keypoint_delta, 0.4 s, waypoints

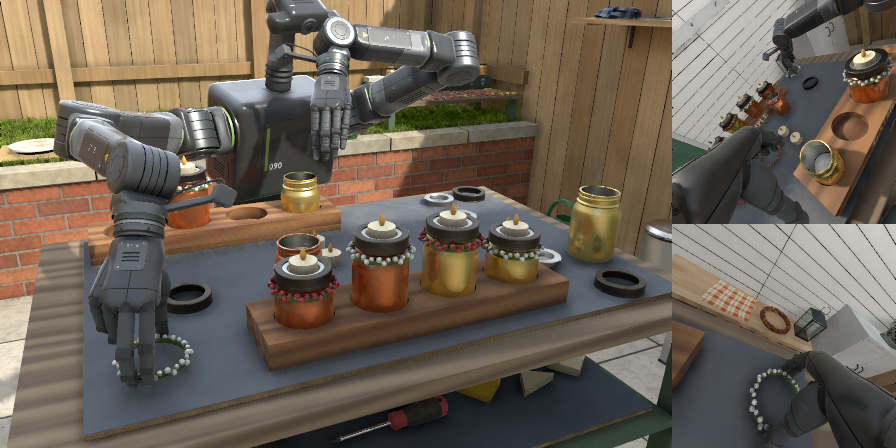R -221 393 591, 0 100 -1, 4 -1 -100, 90, tips 15 -7 124, 24 99 126, 6 96 125, -10 40 62, -21 39 55. L -27 265 1108, -1 100 -1, 6 1 100, 94, tips 15 8 124, 21 -101 125, 4 -101 125, -12 -102 122, -27 -97 106. Base. Camera 1290, 0 36 93, 100 0 0

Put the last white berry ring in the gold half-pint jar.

R523467575500500484500500515t500504501i500499500m500497500r500500500l500500500 L592536541493499500508499499t500500500i500500500m500499500r500500500l500497499 B500500500
